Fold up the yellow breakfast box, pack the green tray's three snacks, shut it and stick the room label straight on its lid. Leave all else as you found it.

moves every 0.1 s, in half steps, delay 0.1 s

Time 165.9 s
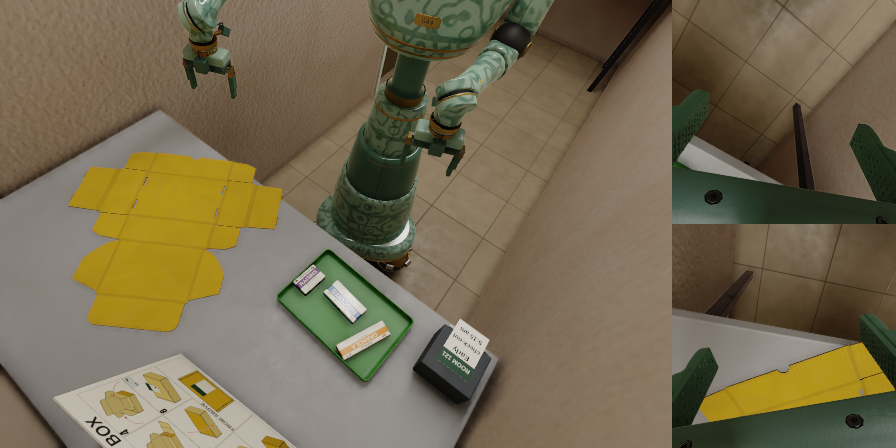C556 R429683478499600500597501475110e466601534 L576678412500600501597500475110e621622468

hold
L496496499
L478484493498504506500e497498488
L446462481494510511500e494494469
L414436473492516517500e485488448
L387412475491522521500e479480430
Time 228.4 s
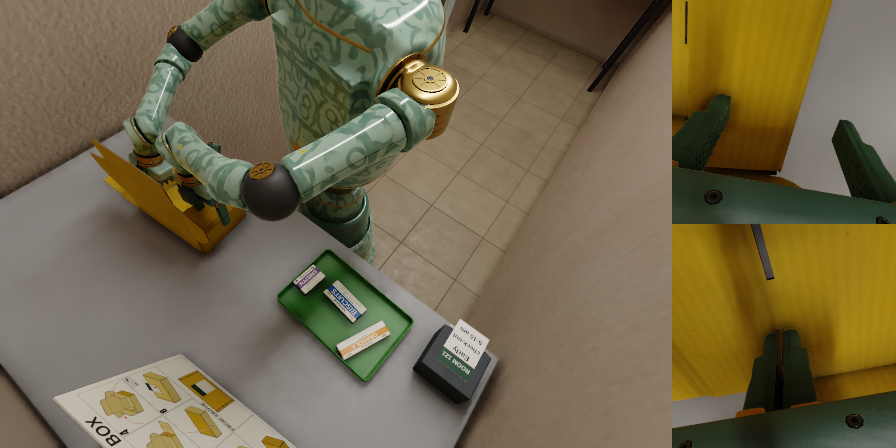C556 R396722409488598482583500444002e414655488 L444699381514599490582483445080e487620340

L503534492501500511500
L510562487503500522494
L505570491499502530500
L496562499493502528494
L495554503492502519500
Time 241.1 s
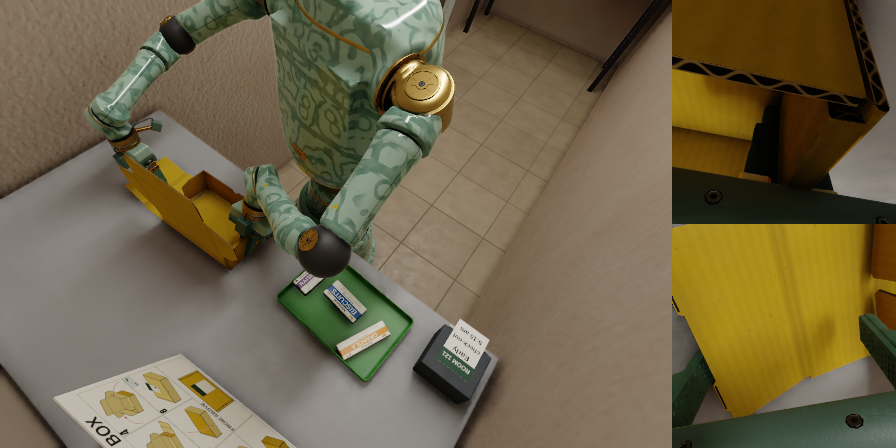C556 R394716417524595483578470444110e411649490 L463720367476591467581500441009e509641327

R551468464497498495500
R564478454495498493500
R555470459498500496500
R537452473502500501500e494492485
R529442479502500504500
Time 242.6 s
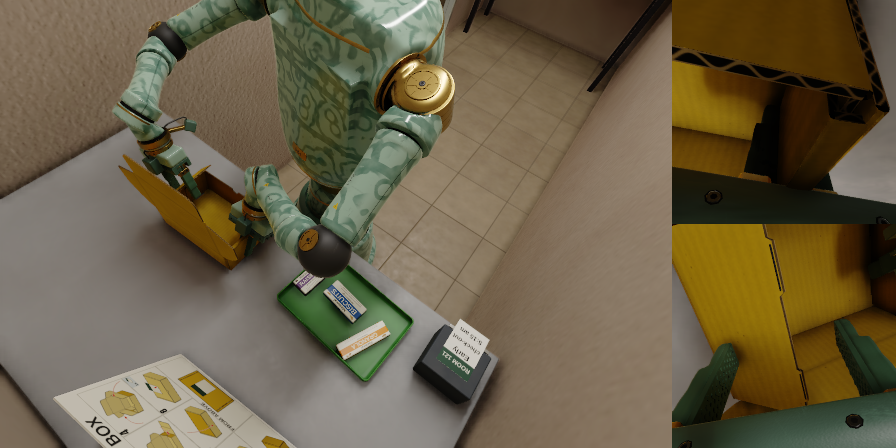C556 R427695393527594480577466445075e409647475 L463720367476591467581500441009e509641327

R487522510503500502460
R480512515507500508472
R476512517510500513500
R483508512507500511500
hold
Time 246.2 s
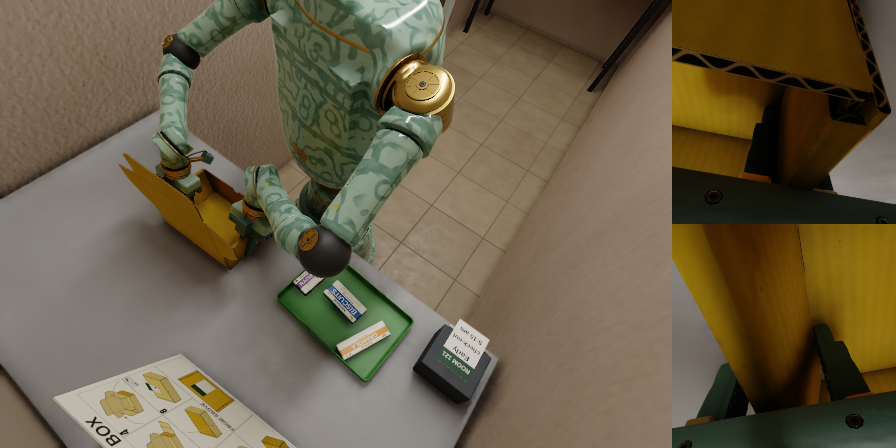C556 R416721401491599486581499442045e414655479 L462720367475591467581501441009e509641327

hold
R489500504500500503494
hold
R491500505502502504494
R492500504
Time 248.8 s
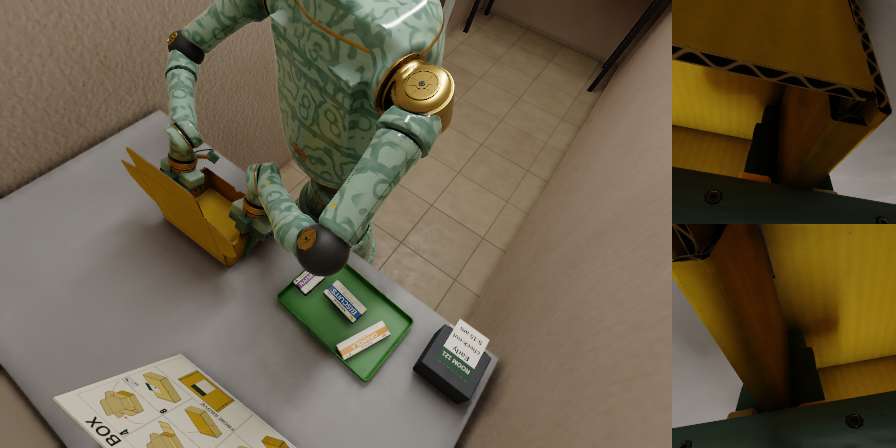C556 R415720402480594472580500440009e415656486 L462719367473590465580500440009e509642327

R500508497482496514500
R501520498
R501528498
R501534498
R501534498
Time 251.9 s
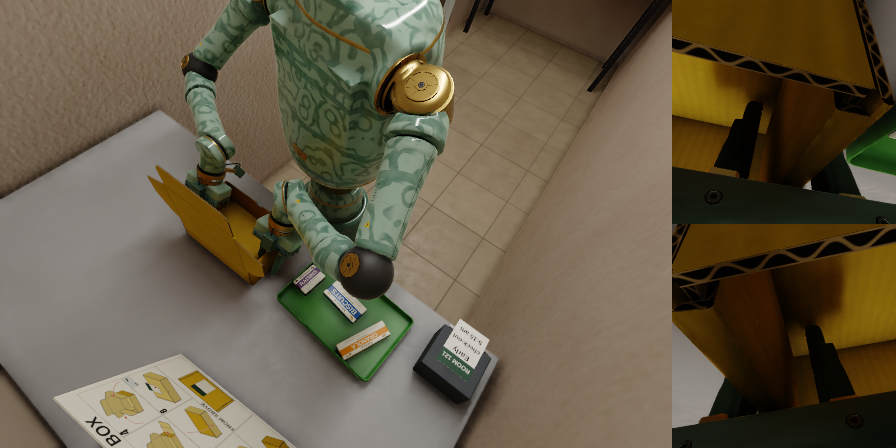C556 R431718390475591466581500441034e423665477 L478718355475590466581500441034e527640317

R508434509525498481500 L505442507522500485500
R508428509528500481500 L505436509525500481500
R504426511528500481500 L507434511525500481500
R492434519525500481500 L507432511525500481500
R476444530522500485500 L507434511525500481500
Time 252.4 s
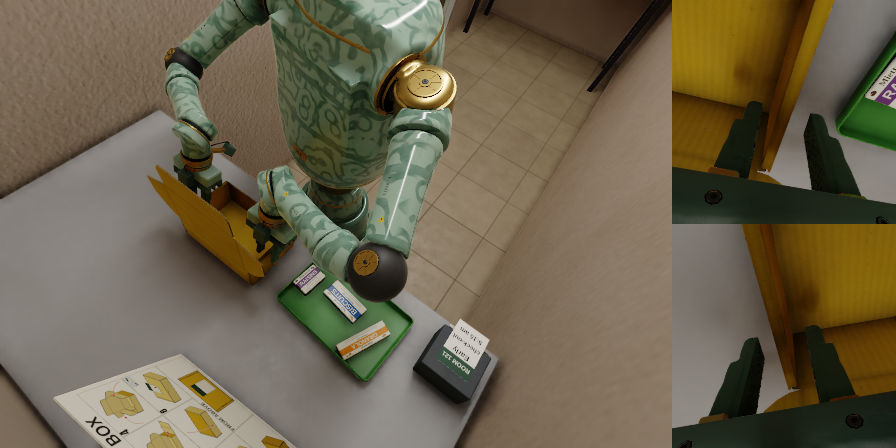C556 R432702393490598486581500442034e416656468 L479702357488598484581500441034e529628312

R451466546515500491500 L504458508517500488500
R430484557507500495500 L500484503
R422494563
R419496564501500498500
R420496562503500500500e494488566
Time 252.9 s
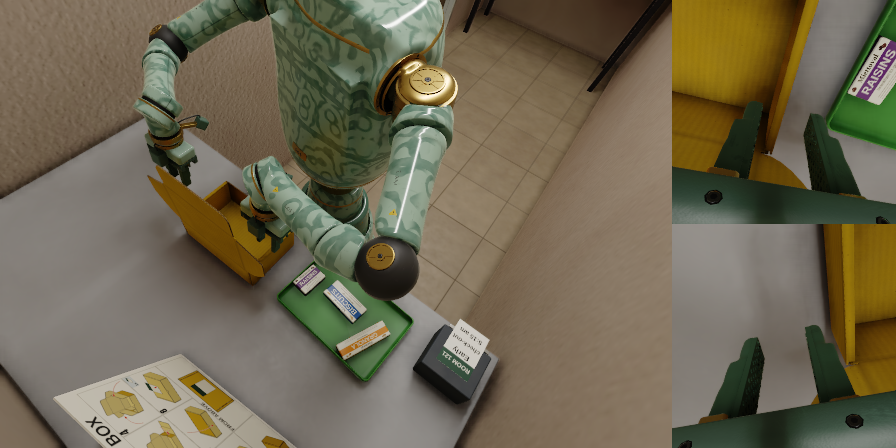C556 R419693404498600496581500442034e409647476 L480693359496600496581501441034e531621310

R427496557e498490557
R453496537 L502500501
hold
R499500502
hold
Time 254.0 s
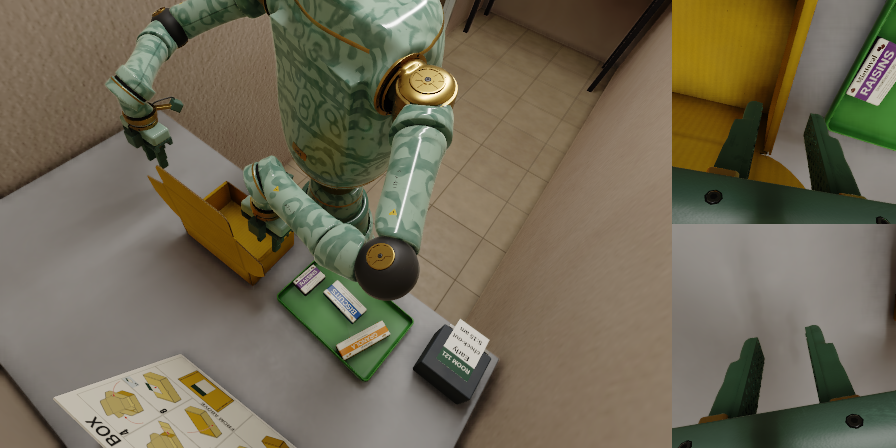C556 R404692415498600497581500442034e408644488 L481693359496600496581501441034e531621310

hold
L510504497500516500540
L518508494500532497540
L522508492500538497540
L520508490498538499515
L520508490500538500500
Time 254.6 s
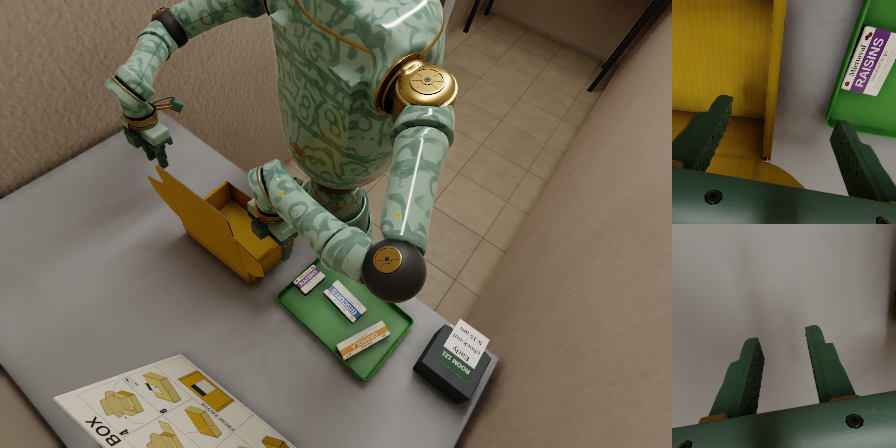C556 R405692415498600497581500442034e408644488 L483694358497600497569500427077e534622309

L522508492501540498500
L523508490500540497500
L523510490498538499500
L522510492498538499500
L522508492501538498500
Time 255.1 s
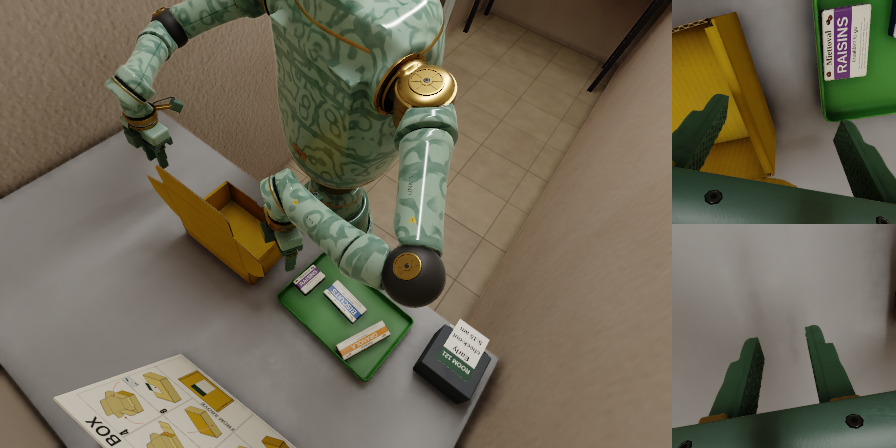C556 R404693415498600497581500442034e408644488 L489697355497600498539499408082e542623308

L520508490501540498500
L520508490498540499500
L522508492498538499500
L522508492500538497500
L522508492500540497500
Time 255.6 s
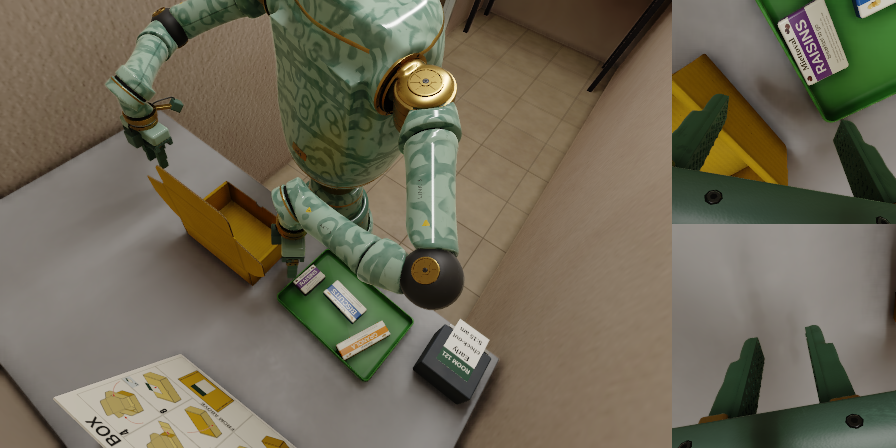C556 R404693415498600497581500442034e408644488 L494699353497600498508499400082e548623308

L523508490500540497500
L522508492500538500500e523494500
L520508490500538500500
L520508490500538500500
L523510490500538497500
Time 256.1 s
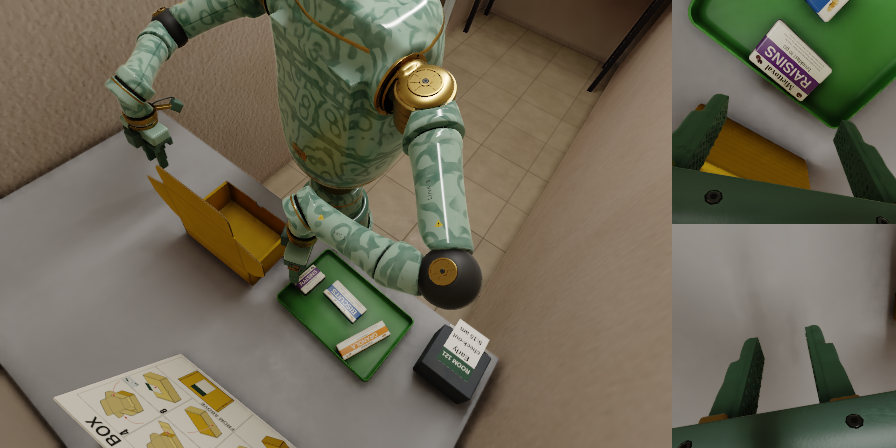C556 R404692415498600497581500442034e408644488 L500701350498600500469499405082e555623308

L523508490500540497500
L521508489500540497500
L520508490498538499500
L519508492498536499500
L514504496500524500500
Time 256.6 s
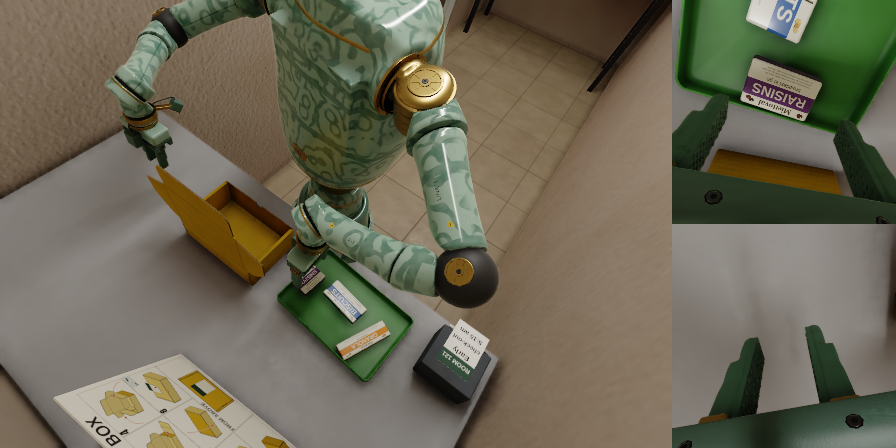C556 R404693415498600497581500442034e408644488 L505704348499600500438500422082e561622308

hold
hold
hold
L491538508500498500505
L484576513
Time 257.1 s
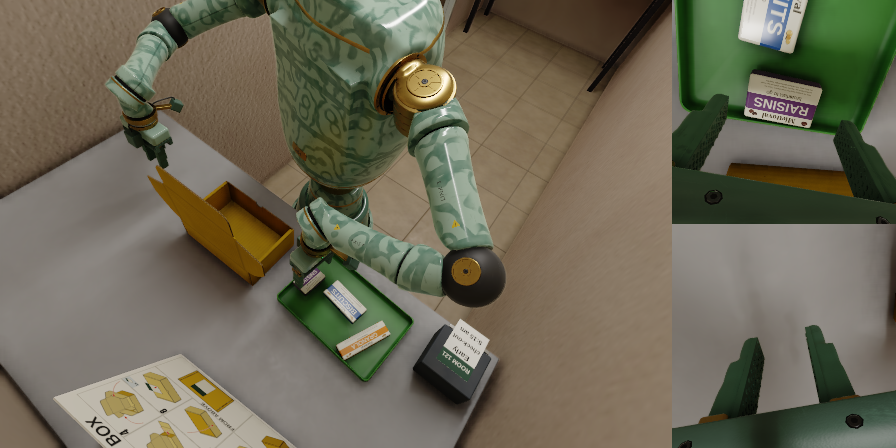C556 R404693415498600497581500442034e408644488 L507704347499600500430500429082e563622309

L489582511
L493562505500500500500
L499534502
L502512501
hold
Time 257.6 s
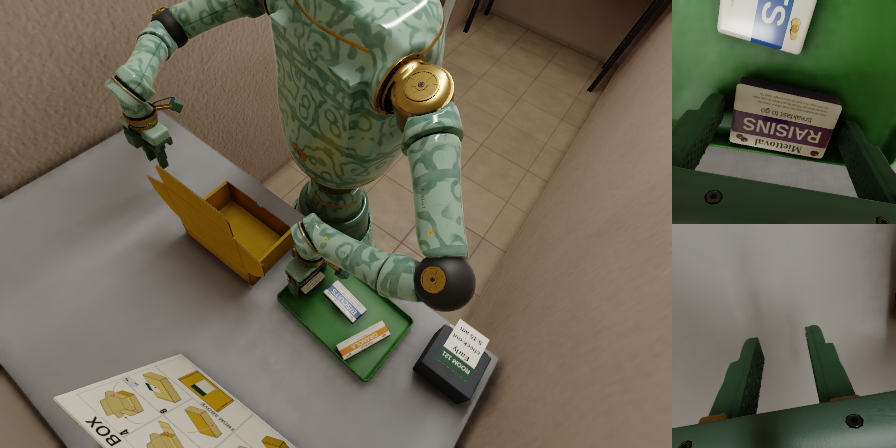C556 R405692415498600497581500442034e408644488 L505721349500600500430500428087e556631310

L502500501500500500497
L500498500500500500496
hold
L499498502500500500497
hold
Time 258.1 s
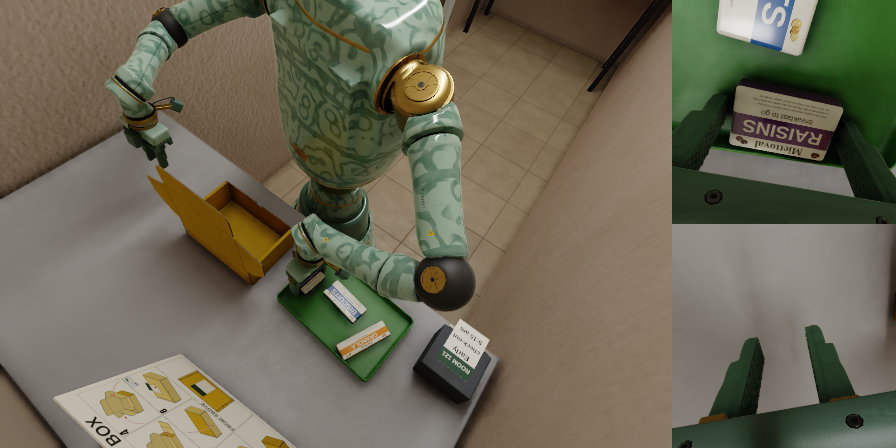C556 R404693415498600497581500442034e408644488 L505721349500600500430500428083e556631310

L500500500500500500497
hold
L502500501500500500497
hold
L502498501500500500497
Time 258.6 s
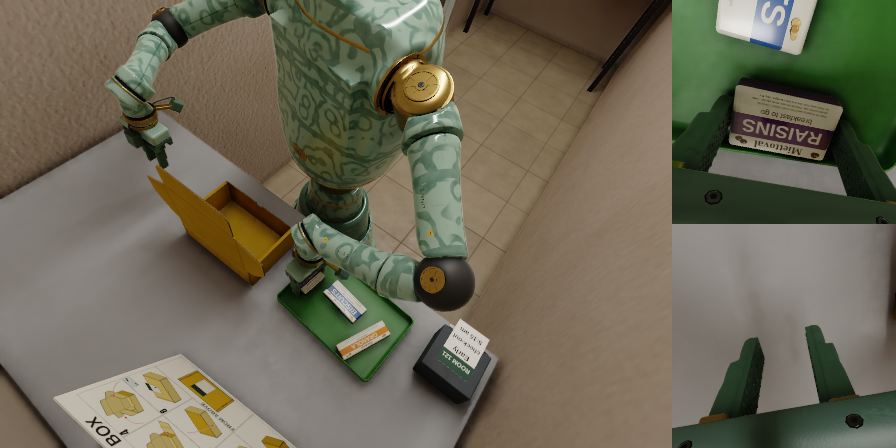C556 R404693415498600497581500442034e408644488 L505721349500600500430500428074e556631310

L500498500
L500500500500500500497
L500500500
hold
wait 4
L496458502
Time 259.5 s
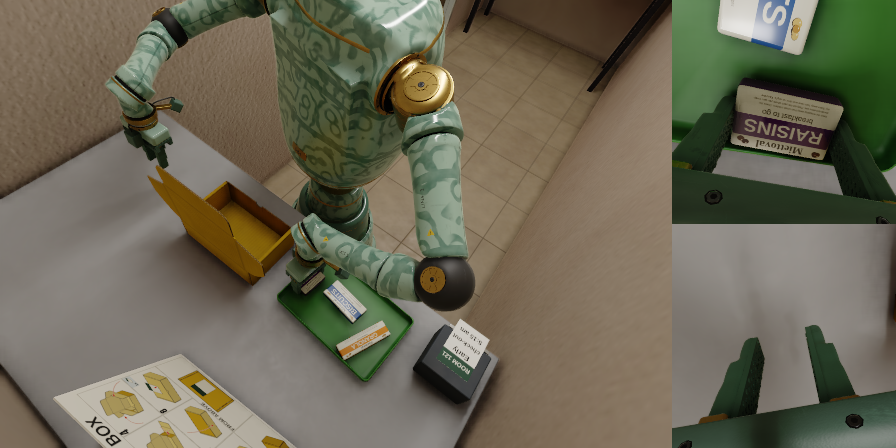C556 R404693415498600497581500442034e408644488 L505721349500600500430500429070e556631310

L491414505e503456487
L478396515500498500500e488452486
L466406527500496500500e463460489
L446426539500496500500
L429450548500496500500
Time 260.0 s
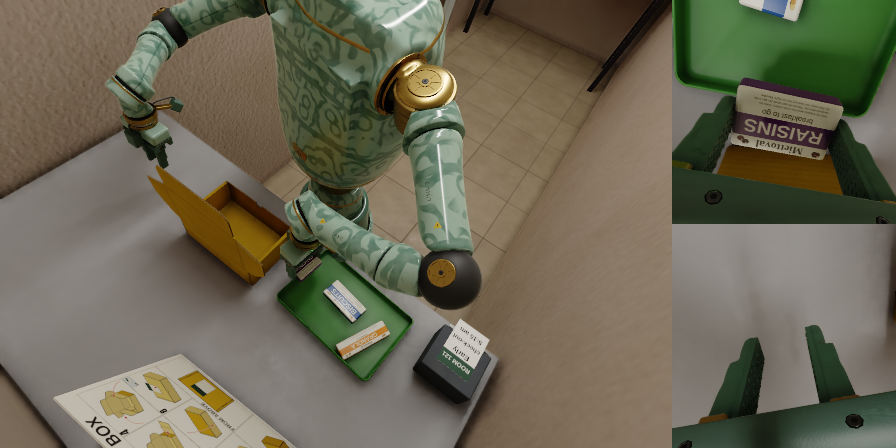C556 R405692416498600497581500442034e408644488 L500702352500600500431500427070e553623308

L417474557500496500500
L413490562500496500500
L413496562500496500500
L413498562502496501500
L415498560502496501500
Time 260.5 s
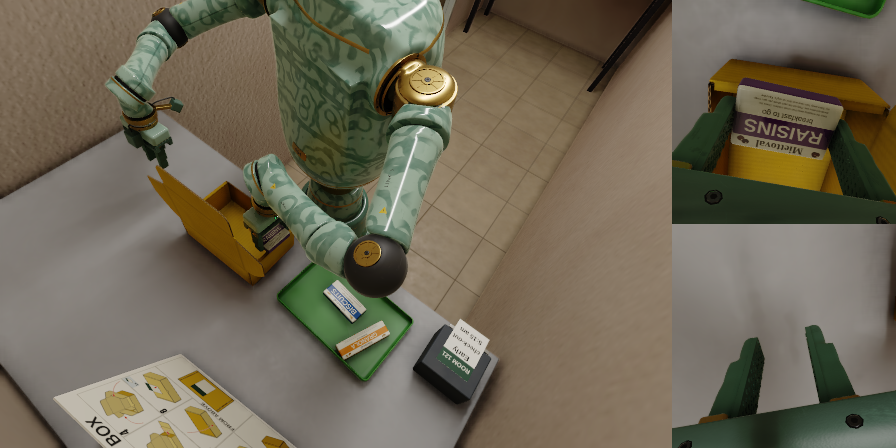C556 R404693415498600497581500442034e407645488 L479696366500600500434500425070e524622312

L413498559500496500500
L412498560499496502500
L412498560500496503500
L415498560502496501500
L418498555502496501500
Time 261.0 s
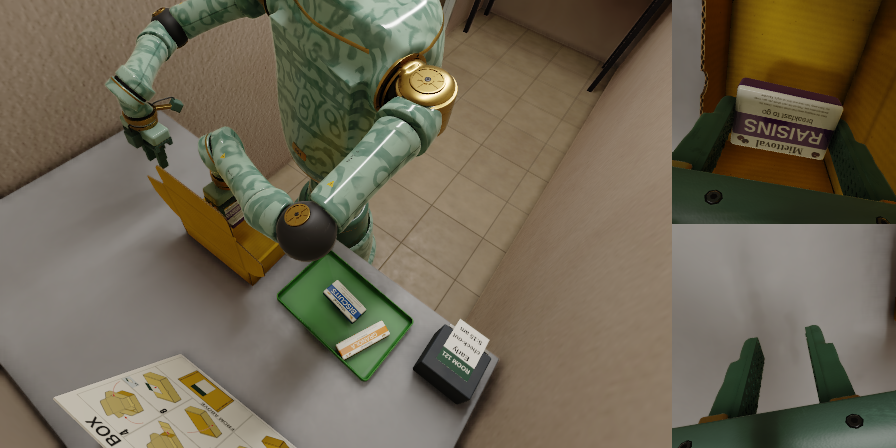C556 R404693415498600497581500442034e407644488 L456696382500600500437500422070e500623326

L449500536
L482500514
hold
hold
hold
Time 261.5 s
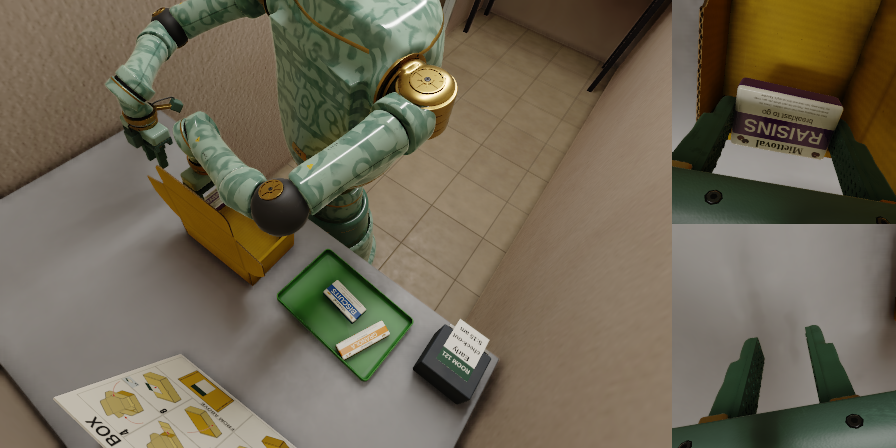C556 R404693415498600497581500442034e408645488 L445695390500600500438500421070e491624336

hold
L500542500
L501584498
L501604498
L500600500
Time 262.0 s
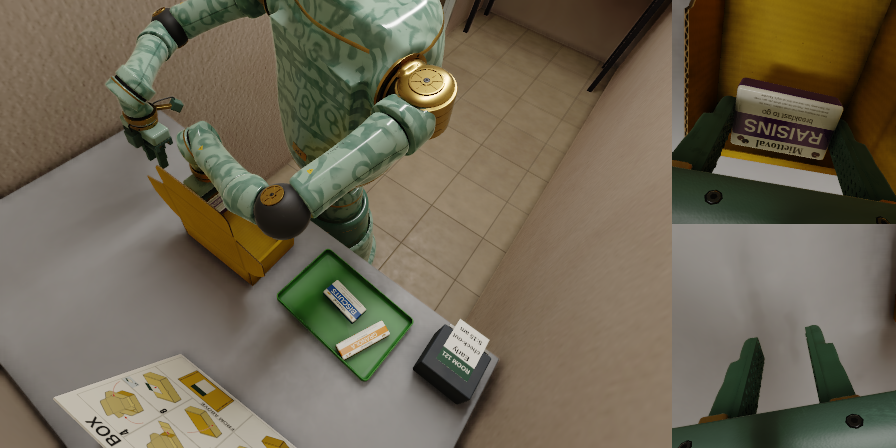C556 R405693416498600497581500442034e408645488 L445704390500600501438501421070e492629337

L500576500499500502500
L500548500499500502509
L501522498
hold
hold
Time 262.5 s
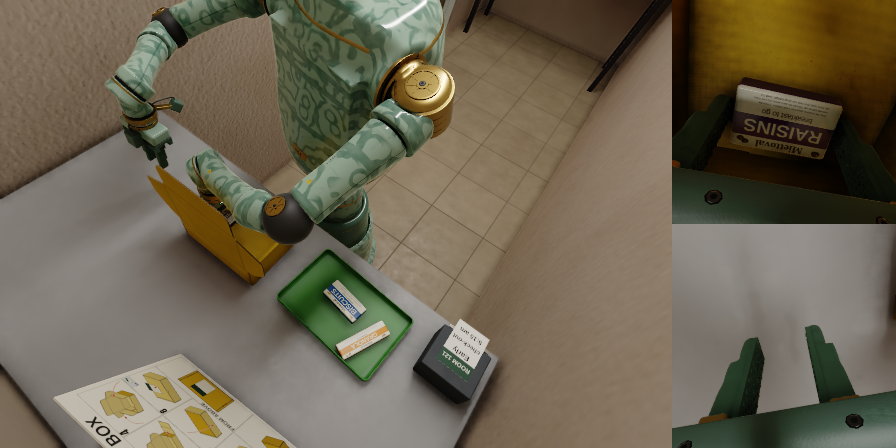C556 R404693415498600497581500442034e408645488 L445721389500600500438500421079e493640342

hold
hold
L500454500
L500410500
L500386500
L507392498500500500497
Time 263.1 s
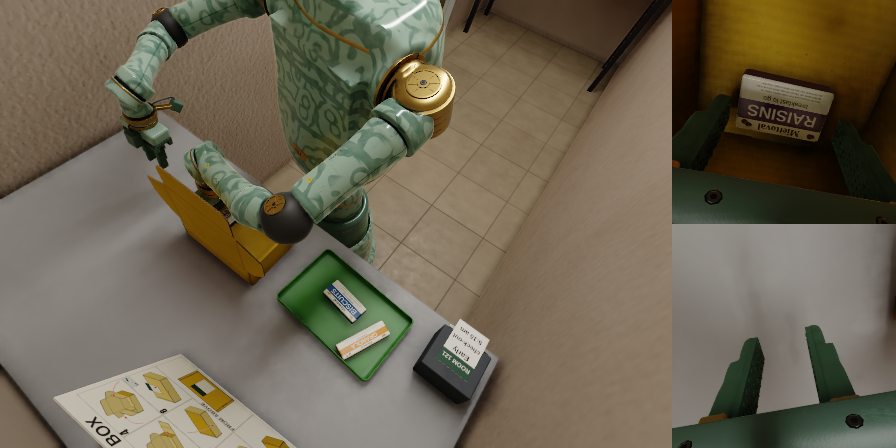C556 R404693415498600497581500442034e408645488 L445712389499600500438500421079e493635339

L535418479
L563448458501504498497
L585478444
L593494441500504497497
L595502437498504499500
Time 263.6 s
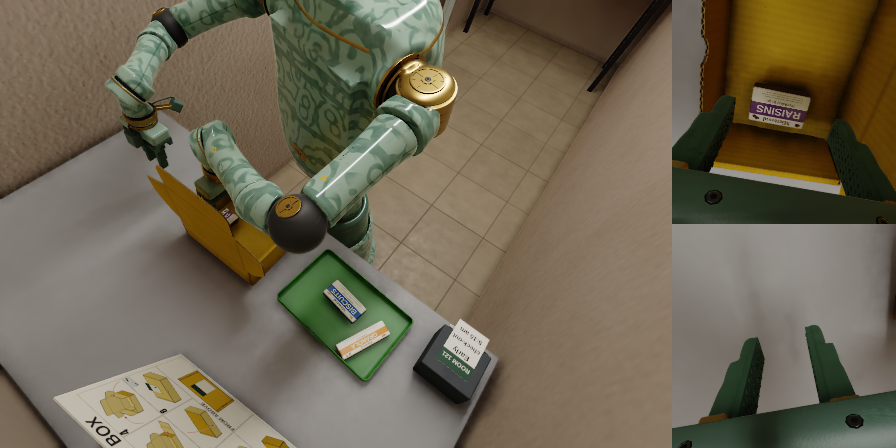C556 R404693415498600497581500442034e408645488 L456694382499600501437500422073e500622326

L595504437498506499497
L595504437e603504446
L595504437500504497497
L595504437500504497500
L595504437498506499500
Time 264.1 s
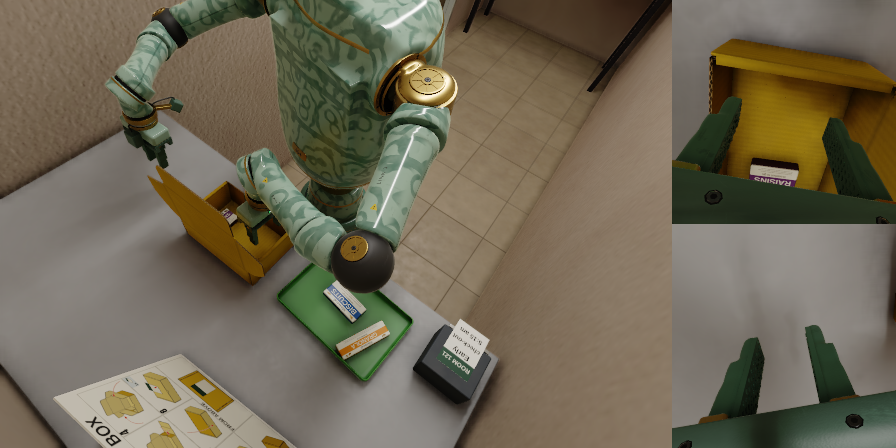C556 R404693415498600497581500442034e407645488 L480695366499600500434500425064e525622312

L594504439500506500500
L594504439
L594504439500504497500
L594504439498504499500
L594508439498504499500
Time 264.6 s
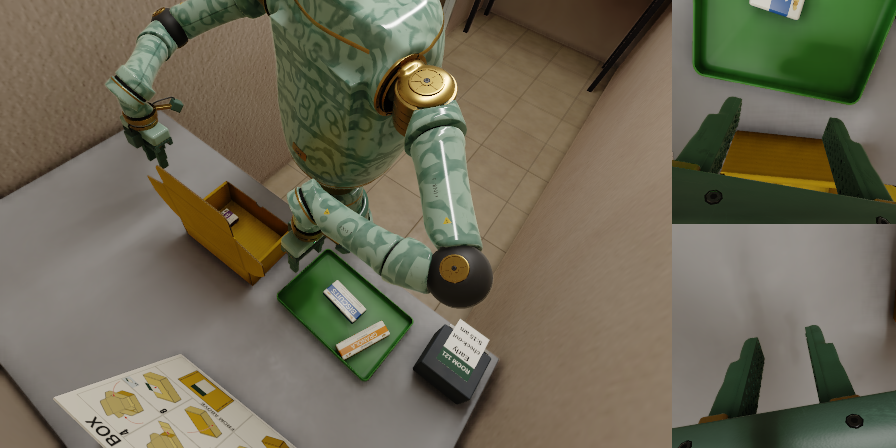C556 R405693415498600497581500442034e407645488 L505696350499600501431500428064e560619308

L593514441498504499500
L586532443498506499500
L575546450
L548536469500502500500
L517512488500502500500
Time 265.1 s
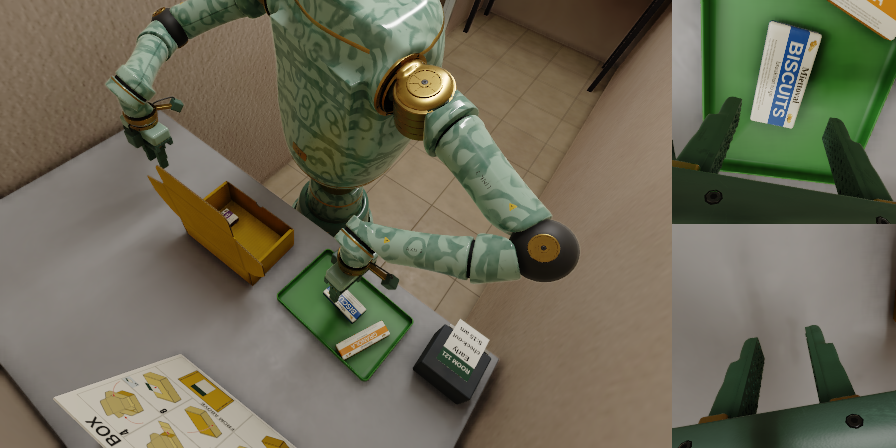C556 R405692415498600497581500442034e407645488 L527703335500600500428500431064e589614317

hold
hold
hold
hold
L491538508
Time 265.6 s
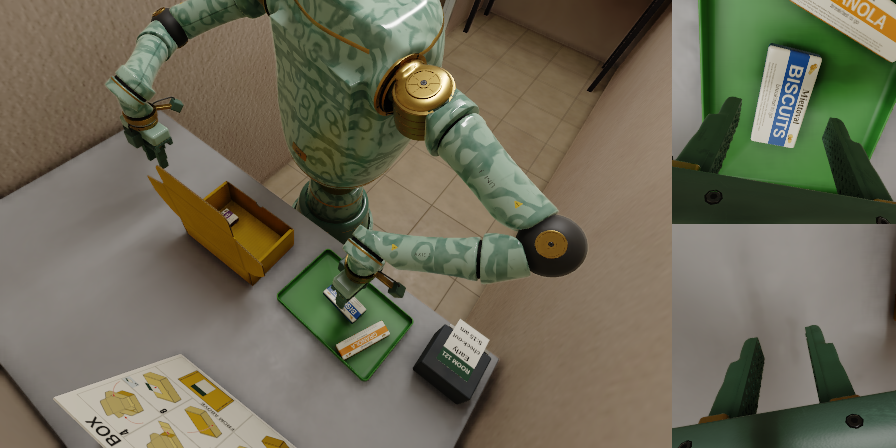C556 R405693415498600497581500442034e407645488 L529704334500600500427500431064e591613318

L482576514
L484582513
L493562505
L500534503
hold
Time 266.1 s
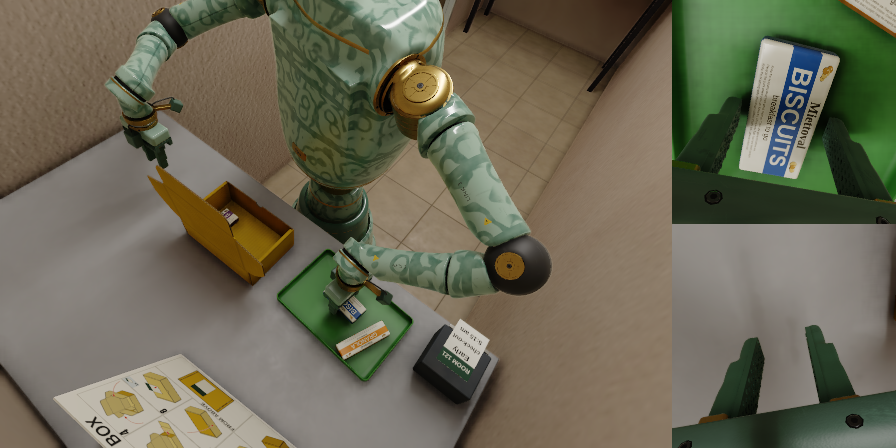C556 R404693415498600497581500442034e407645488 L527719335500600500427500431064e581621314

hold
L500498500500500500497
L500500500500500500496
hold
L502498501500500500497
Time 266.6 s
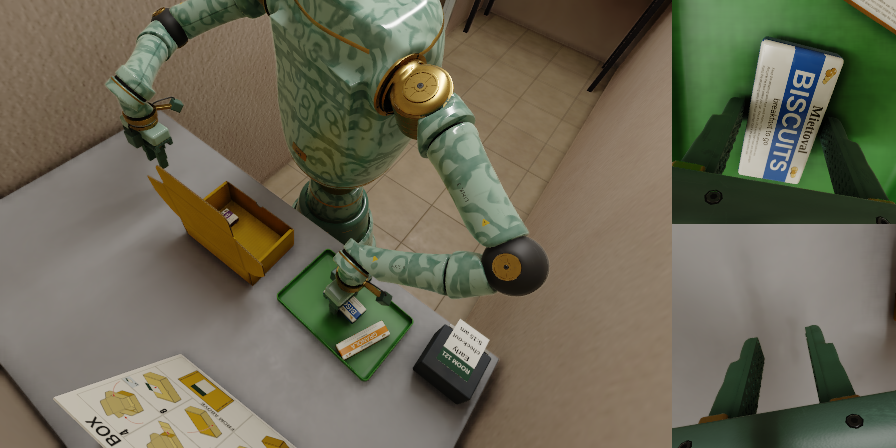C556 R404693415498600497581500442034e408645488 L527721336500600500427500431060e580622313

L502498501
L500498500500500500497
L500500500
L500500500500500500497
hold
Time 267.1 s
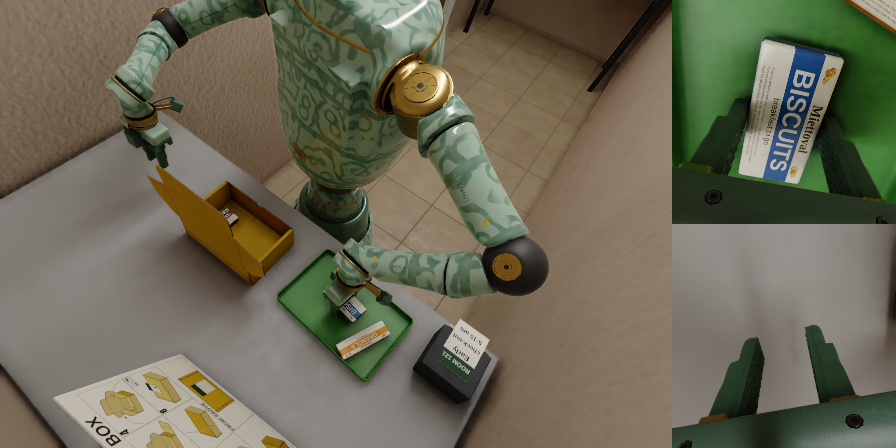C556 R404693415498600497581500442034e408645488 L527721336500600500427500431054e580621313

L500500500500500500497
hold
hold
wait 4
L502464501500496500500
L502432501500490500500
